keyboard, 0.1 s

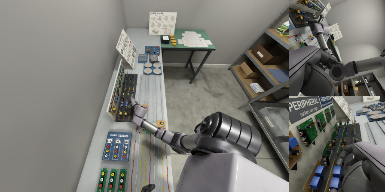R -161 771 405, -72 69 8, 14 4 99, 29, tips 15 16 109, 24 77 110, 5 45 63, -12 43 56, -28 40 51. L 51 570 -166, 92 -22 32, 28 -19 -94, 96, tips 15 12 123, 26 -105 124, 5 -106 125, -16 -106 122, -40 -102 103. Base. Head -57 57. Camera 805, 0 84 54, 100 0 0

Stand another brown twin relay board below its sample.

R> z3 thumb 0 -1 0 middle 0 -1 3 ring 0 -1 2 little 0 -1 3
